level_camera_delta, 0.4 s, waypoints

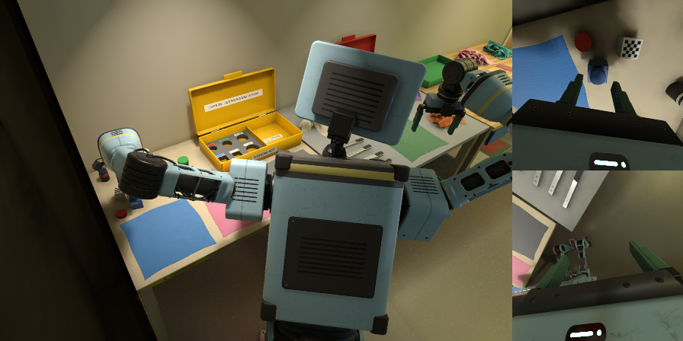R 619 631 941, 0 100 0, 99 0 -10, 110. L -404 856 844, 1 100 0, -16 0 99, 52. Base. Camera 1742, 2 67 75, 100 -4 0

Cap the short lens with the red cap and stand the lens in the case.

L464507454494454514500 B500500500
